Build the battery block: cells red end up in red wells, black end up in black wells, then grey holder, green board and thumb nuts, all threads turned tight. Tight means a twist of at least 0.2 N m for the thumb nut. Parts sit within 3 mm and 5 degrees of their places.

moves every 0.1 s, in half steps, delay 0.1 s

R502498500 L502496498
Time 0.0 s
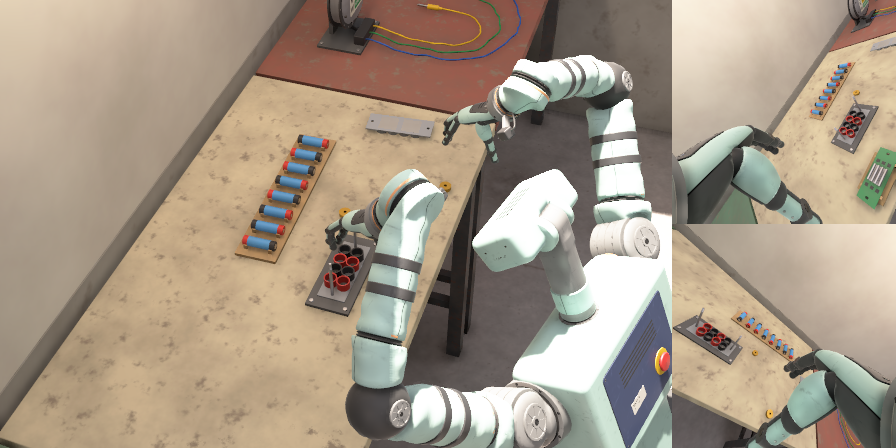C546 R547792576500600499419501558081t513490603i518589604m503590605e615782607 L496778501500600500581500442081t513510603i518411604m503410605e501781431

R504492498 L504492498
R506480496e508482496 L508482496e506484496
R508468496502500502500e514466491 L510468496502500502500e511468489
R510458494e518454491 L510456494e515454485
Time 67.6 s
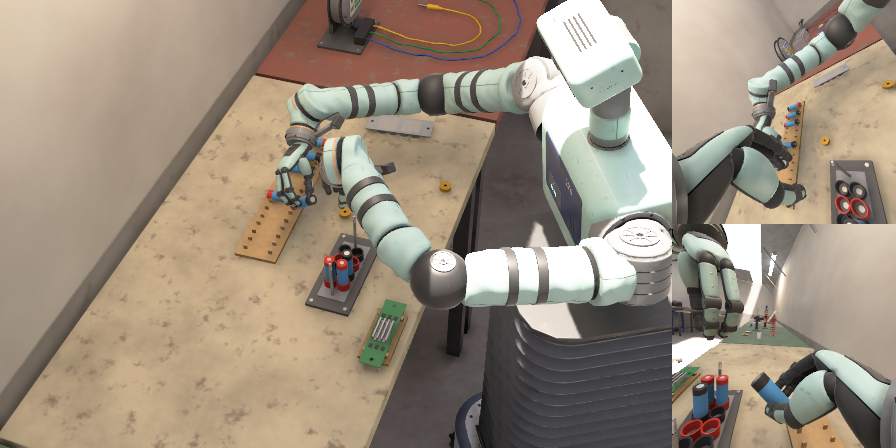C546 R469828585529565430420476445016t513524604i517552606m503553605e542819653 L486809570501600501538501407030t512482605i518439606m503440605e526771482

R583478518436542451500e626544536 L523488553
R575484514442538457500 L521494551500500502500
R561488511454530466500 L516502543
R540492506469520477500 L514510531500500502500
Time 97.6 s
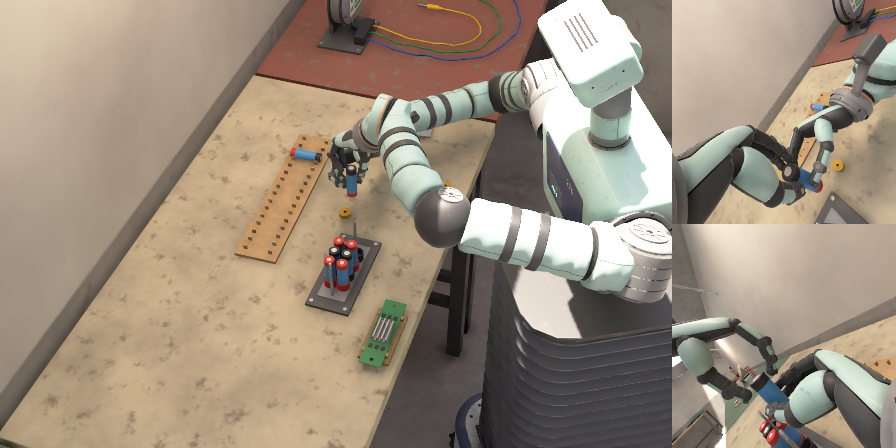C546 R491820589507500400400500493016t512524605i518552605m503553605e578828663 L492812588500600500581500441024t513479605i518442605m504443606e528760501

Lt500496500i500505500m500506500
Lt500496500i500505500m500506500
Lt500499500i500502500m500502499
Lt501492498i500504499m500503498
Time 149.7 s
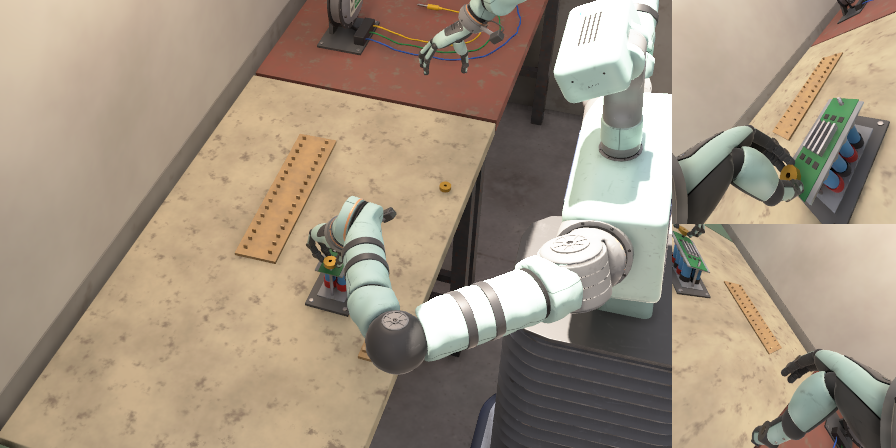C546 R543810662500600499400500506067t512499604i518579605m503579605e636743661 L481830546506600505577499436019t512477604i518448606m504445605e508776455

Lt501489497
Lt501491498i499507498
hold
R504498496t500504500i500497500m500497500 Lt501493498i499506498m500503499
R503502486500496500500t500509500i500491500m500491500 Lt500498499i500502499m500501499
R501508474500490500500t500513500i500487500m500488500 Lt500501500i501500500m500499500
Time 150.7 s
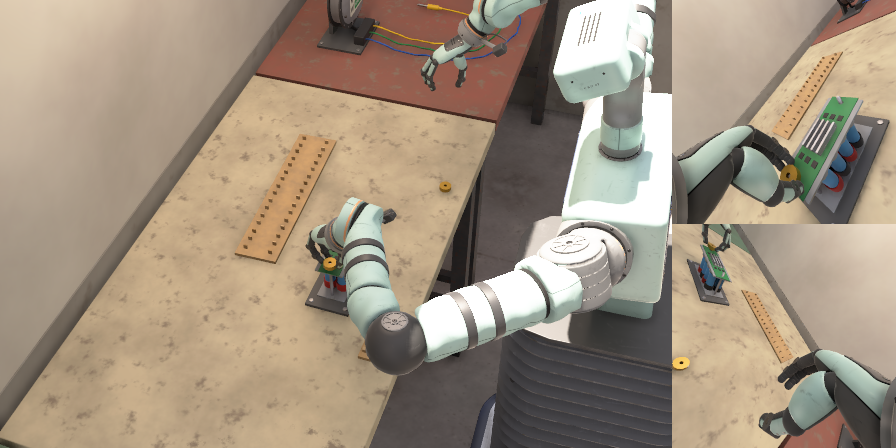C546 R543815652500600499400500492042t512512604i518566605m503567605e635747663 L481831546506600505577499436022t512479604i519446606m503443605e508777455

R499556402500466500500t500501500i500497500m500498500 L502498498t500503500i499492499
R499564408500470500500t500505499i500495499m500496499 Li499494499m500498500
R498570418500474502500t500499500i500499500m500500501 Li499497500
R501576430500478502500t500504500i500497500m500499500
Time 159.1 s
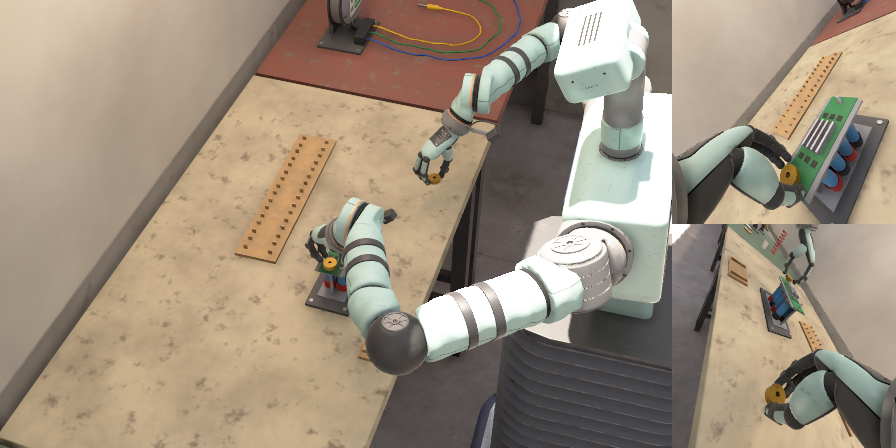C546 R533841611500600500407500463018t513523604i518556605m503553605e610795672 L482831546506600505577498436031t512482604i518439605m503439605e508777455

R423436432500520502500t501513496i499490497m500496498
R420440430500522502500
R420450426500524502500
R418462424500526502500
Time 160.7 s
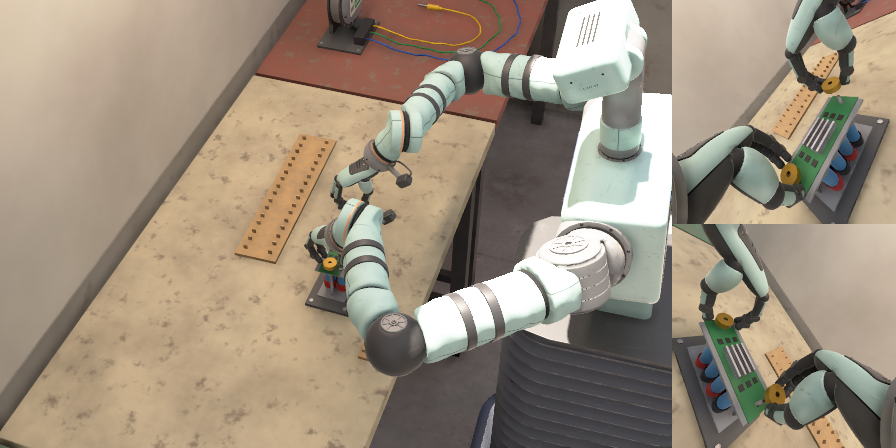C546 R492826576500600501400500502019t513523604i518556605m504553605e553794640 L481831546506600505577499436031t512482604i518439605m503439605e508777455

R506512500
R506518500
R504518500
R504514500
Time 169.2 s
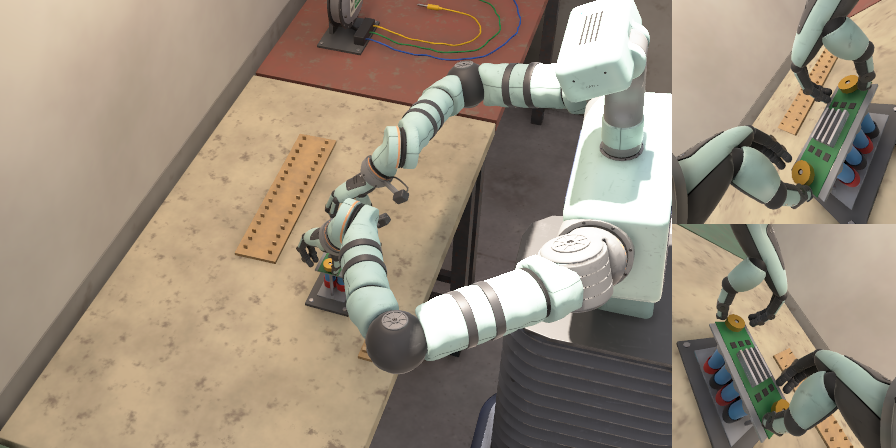C546 R491832571500600500400500502032t511516604i518560605m503560605e552800634 L477832543500600500577500436032t515485605i518440605m504440605e508778456

R537498520t501502500 L542498494t498497499
R528496547 L549496524t498500500
R513496559t499499500 L546496546t500501500
R495498556m499491498 L533496556i501507500
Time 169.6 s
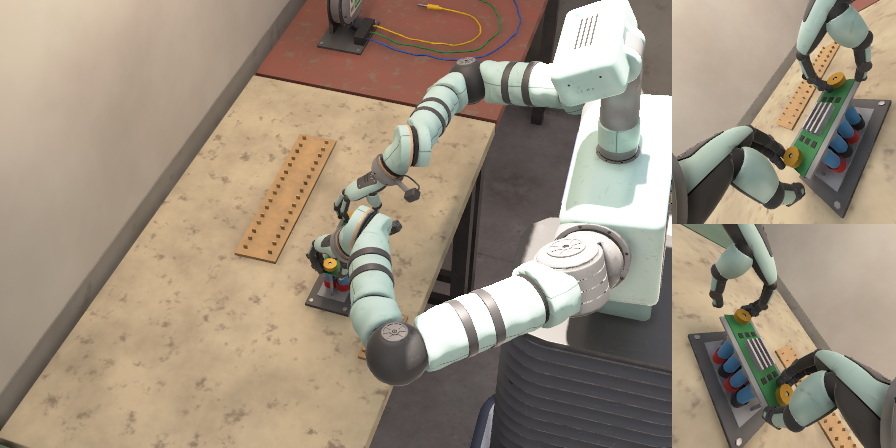C546 R495833574499600500400499502033t513519604i519563606m504568606e555800639 L482833542500600500578501437034t512481604i516431606m504439605e509778453

R482496543i498494499m500493498 L515496553i501511499
R471494511i499495499m500498500 L487494531i500504500m501506499
R465496478i500499500 L462498504i501500500
R474498453m500501501 L453500476m500501500
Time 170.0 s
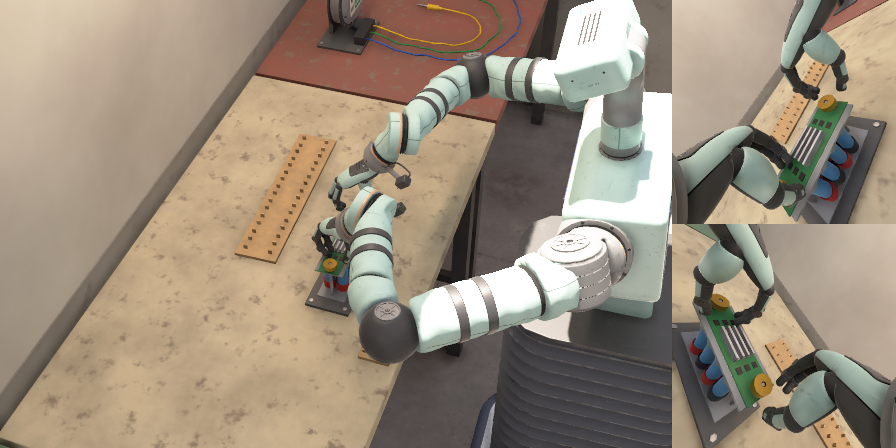C546 R491832581500600499400500503028t513519604i517560605m503559605e557800642 L483832551500600500577500436028t512482604i517442605m504440605e506779461

R493500444 L460498458i500499500
R516498457t507504500 L486498457t495498500
R525498477t511509500 L506498464t493493500
R518500505t506507500 L517500489t493491499
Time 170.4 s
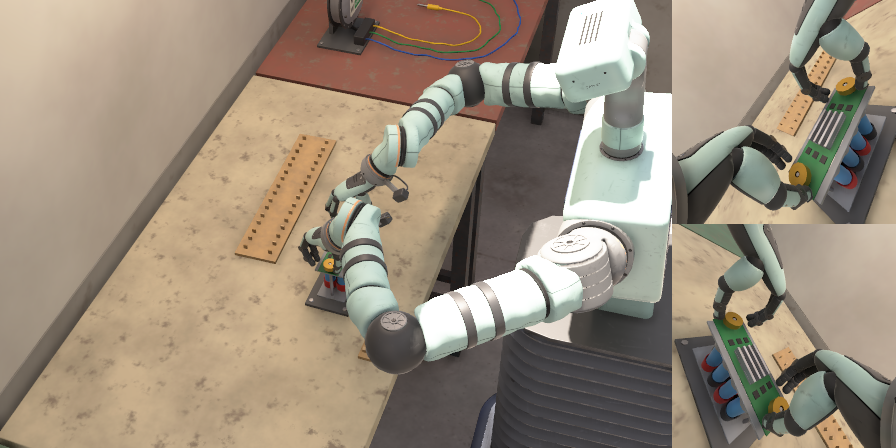C546 R491832572500600500400500502031t511516604i518560605m503560605e552800635 L478832544500600500577500436033t515485605i518440605m504440605e508779457

R511498525t501502500 L523498515t498497500
R507496524t499500500 L519496519t499499500
R507496512500500500500 Lt501501500
R504496502t499499500
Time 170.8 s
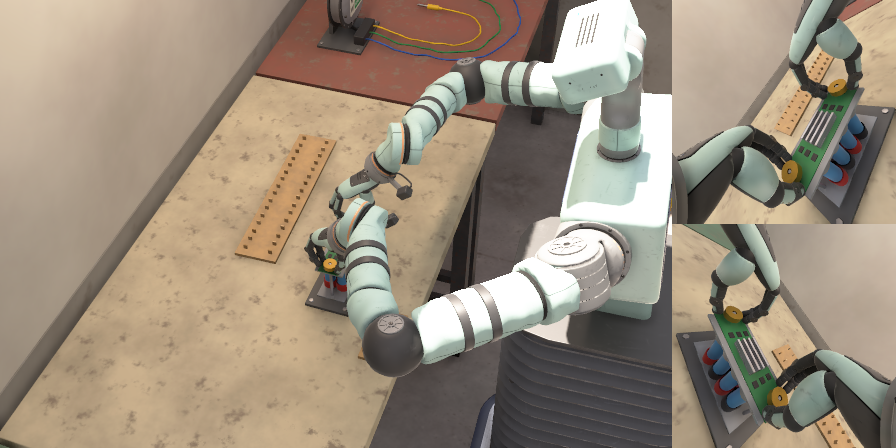C546 R492833575500600500400500503028t513519604i518560605m503560605e554800638 L481833545500600500577500436028t512481605i518440605m504440605e508779456

hold
hold
hold
L502498504
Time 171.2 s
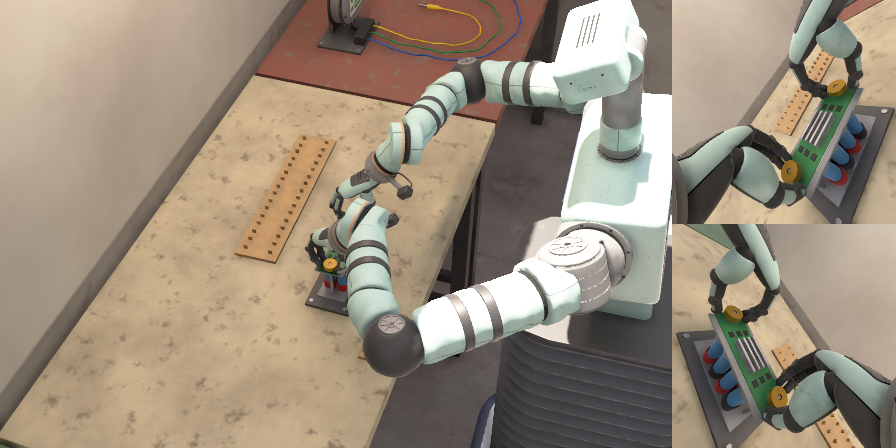C546 R492833575500600500400500503028t513519604i518560605m503560605e554800638 L481833545500600500577500436029t513481604i518440605m504440605e508779456

hold
hold
L504496502
hold
hold
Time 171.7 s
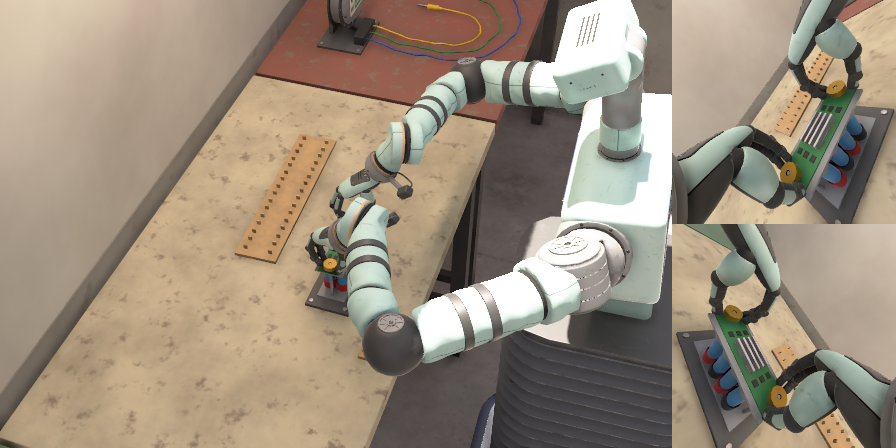C546 R493833575500600500400500503029t513519604i518560605m503560605e554800638 L481833546500600500577500436029t513481604i518440605m504440605e507779457

R501496486 L491494488
R501494470 L483492477
R500494466 L483494475
R505496476 L489496479
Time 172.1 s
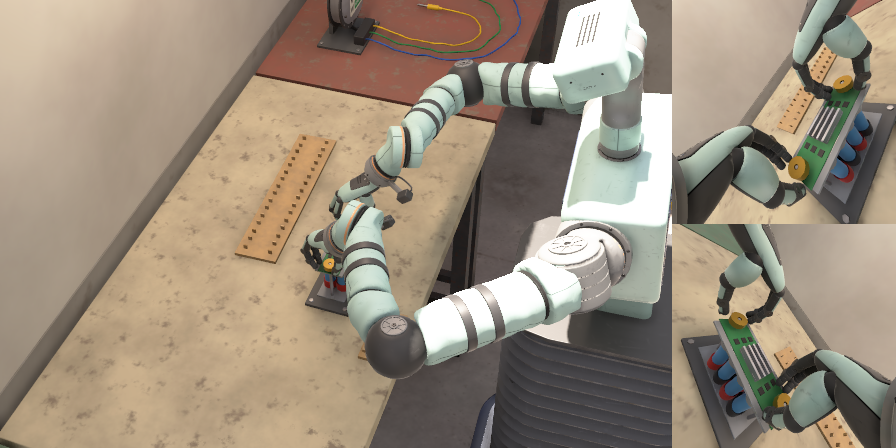C546 R492832571500600500400500503029t513519604i518560605m503560605e553800636 L478832543500600500577500436029t513481604i518440605m504440605e508778455

R520498499 L513498487
R531498525 L538498500
R524498545 L547496524
R511498558 L544496544
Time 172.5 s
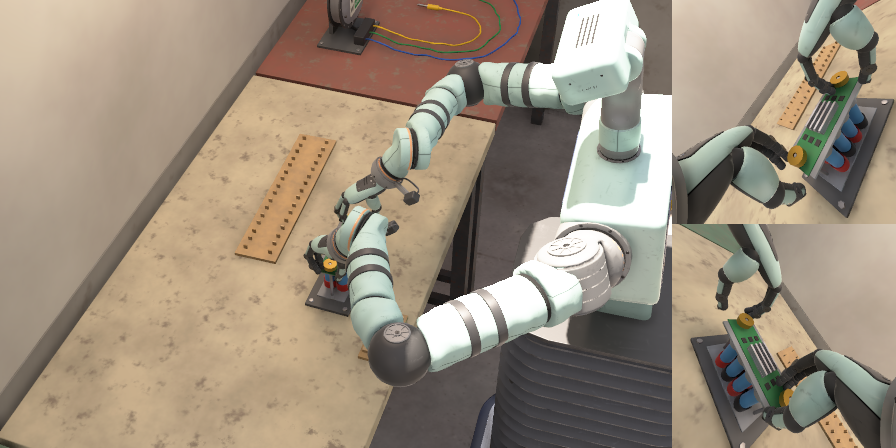C546 R496832572500600500400500502032t513519604i518560605m505567607e553800637 L481832540500600500577500437031t513481604i516435606m504440605e510778452

R495498556m499491498 L531498555i501509499
R482496543i498494499m500493498 L515496553i501510499e482504547
R473494511i499495499m500498499 L485494531i501503499m500506498e489500531
R465498478i500499500m500501500 L462498504i501500500m500501499
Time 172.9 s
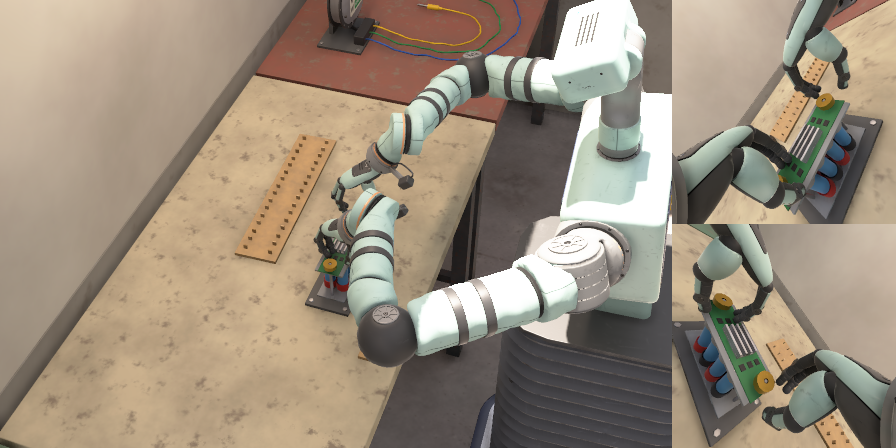C546 R493832582500600500400500503028t513519604i518560605m504559605e558800643 L485832551500600500577500436029t513481604i517441605m504440606e506779460

R474500453 L455500476
R491498442 L460498458
R515496445 L479498449t495499500
R528498459t511510500 L495498446t491495500
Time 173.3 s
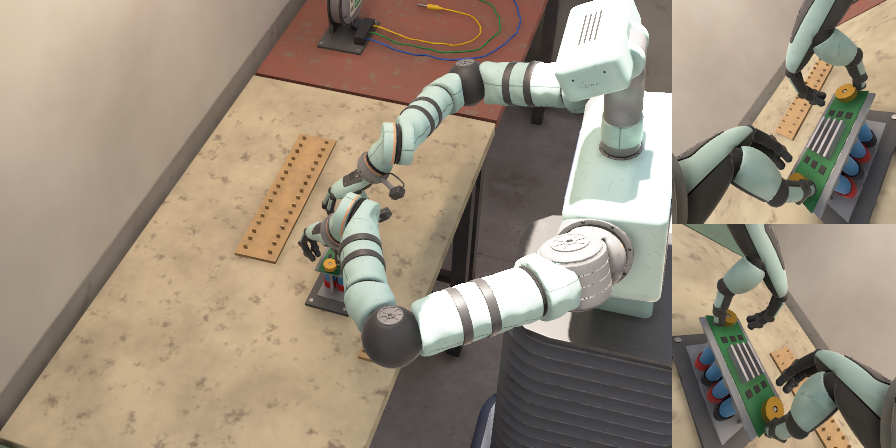C546 R490832573500600500400500502037t506511604i518560605m504560605e553799636 L477832547500600500577500436036t524489605i518441605m504440605e507779459

R533500486 L518500465t493492499
R537498518t501502500 L542498492t497497499
R528496547t499500500 L549496524
R513496561m500498500 L546496546t499500500i500501500
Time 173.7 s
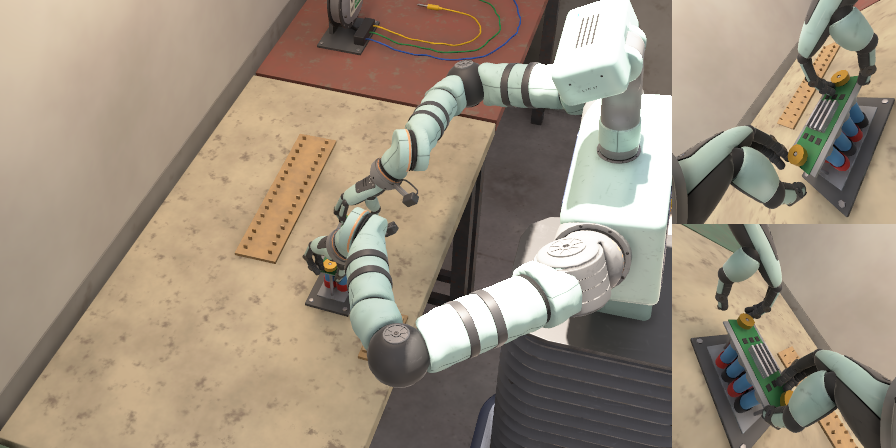C546 R495833571500600500400500502031t514519604i518560605m504565606e553800637 L481832540500600500578501437030t513481604i517437606m504440605e510778452

R495498556t499499500m499492499 L533496556
R480496541m499493499 L515496551i500509499
R470494509i499495499m500498499 L485494529i500503499m501505499
R465496478i500499500 L460496504i500501500m500501500
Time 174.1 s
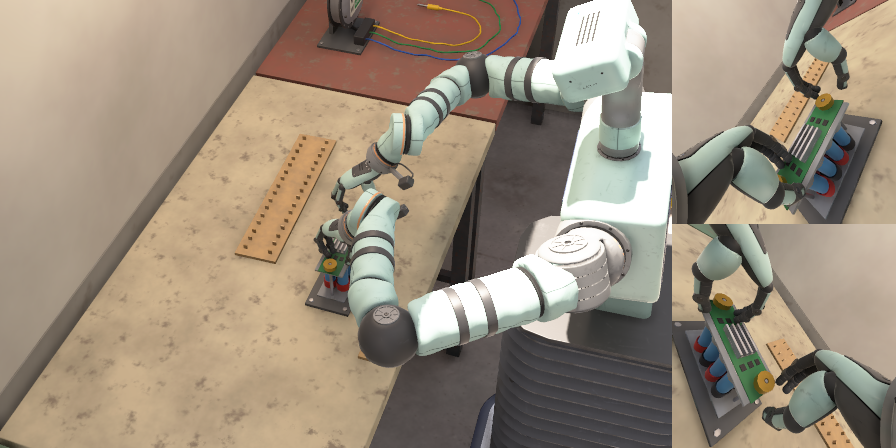C546 R493833582500600500400500503029t513519604i518561605m503559605e558800643 L485832551500600500577500436029t513481604i518441605m504439605e506779460

R474498453m500501500 L453500478i500498500
R493500444 L460500458
R515498447t507505501 L479498447i500499500
R528498457t511510501 L495498444t490495500
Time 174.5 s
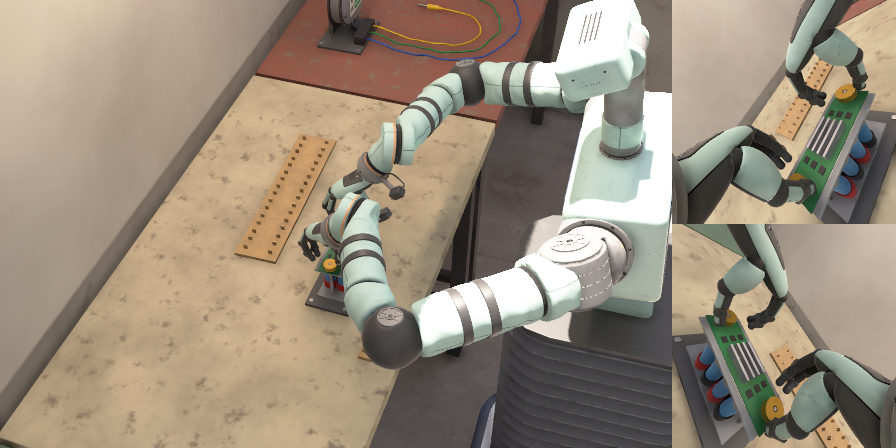C546 R490833574500600500400500502036t506511604i518560605m503560605e553800636 L477832547500600500577500436036t524489605i518440605m504440605e507779459

R533500484 L518500463t493492499
R537498518t501502500 L542500492t497497499
R528496547t499499500 L549496524t498499500
R513496561 L544494546
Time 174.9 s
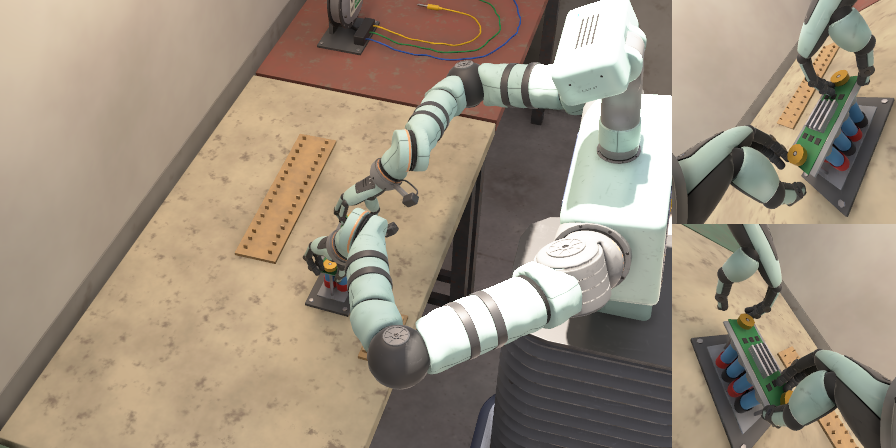C546 R495833571500600500400500502030t514520605i518560605m504565606e553800637 L481833540500600500577501437030t513481604i517437605m503440605e510778452

R495498558m499492499 L533496556i501508499
R480496543i498494499m500493499 L515496553i501510499
R470494509m500498499 L485494531i500503500m501506499
R465496478m500501500 L460496504i500500501m500502500e496498508
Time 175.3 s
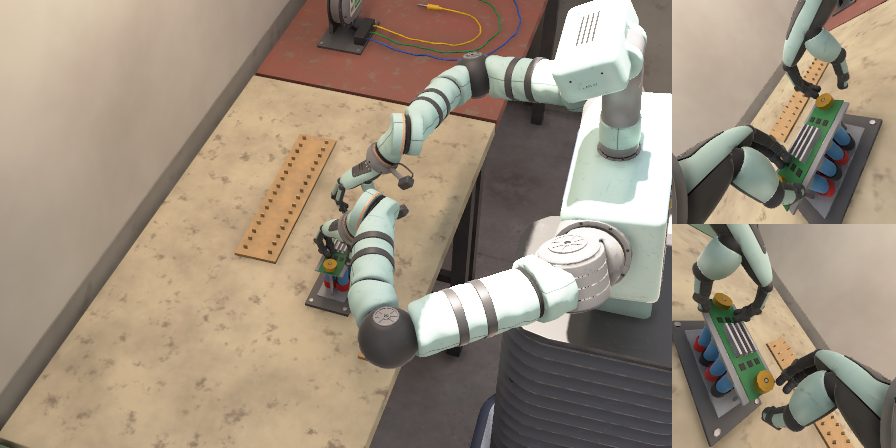C546 R493833582500600500400500503029t513518605i518560605m503559605e558800643 L485832551500600500577500436028t512481605i517443604m503439605e506780460

R476500453m500501500 L453500476e504494490
R493500442 L460500458m500499500
R515498445t507504500 L479498449t495499500
R528498457t511509500 L495500444
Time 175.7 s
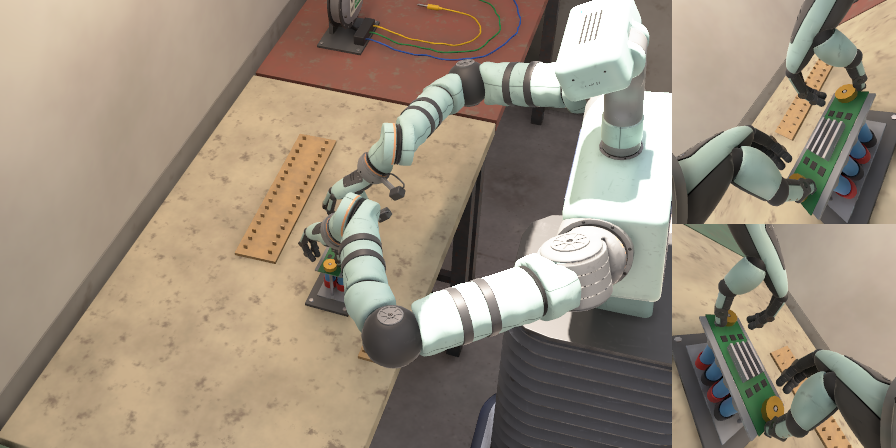C546 R490833574500600500400500502036t506511605i517560605m503560605e553800636 L478832547500600500577500436035t525487605i517440606m503440605e507779459

R533498486 L516500461t488493499
R535498518t501502499 L540500490
R526496547t499500500 L549496524t499499499
R513496561m500499500 L546494546t501500500
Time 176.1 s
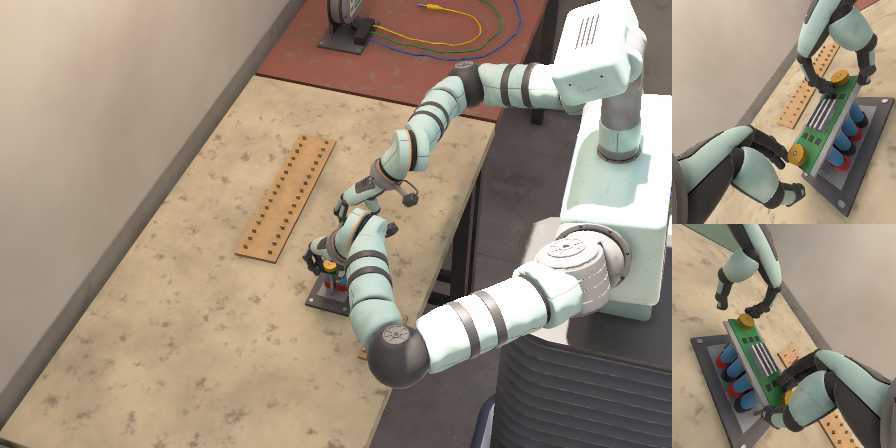C546 R495833571500600500400500502030t514519604i517560605m504564606e553800637 L481833540500600500577500437030t512481604i516438606m503440605e510778452

R495498558m499492498 L533494556i502507499
R482496545m499493498 L517494555500502500500i502511499m501502500
R473494511m500498500 L488494533i501504499m501506499
R465496478 L462496504i500501500m500502500
